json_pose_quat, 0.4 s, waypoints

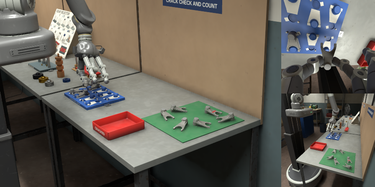R 377 220 109, -16 -31 -94, 22 -94 27, 18, tips 0 -23 176, 30 96 176, 0 19 177, -30 102 174. Base. Camera -252 -1370 652, 46 82 -34, 86 -50 -5
{"arm": {"position": [0.377, 0.220, 0.109], "rotation": [0.148, 0.979, 0.097, -0.096], "gripper": 0.018, "thumb": [0.000, -0.023, 0.176], "index": [0.030, 0.096, 0.176], "middle": [0.000, 0.019, 0.177], "ring": [-0.030, 0.102, 0.174]}, "base": [0.000, 0.000, 0.000]}

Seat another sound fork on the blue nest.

{"arm": {"position": [0.369, 0.254, 0.061], "rotation": [0.048, 0.998, 0.039, -0.002], "gripper": 0.003, "thumb": [0.000, -0.015, 0.173], "middle": [0.000, 0.007, 0.173], "ring": [-0.030, 0.109, 0.170]}}
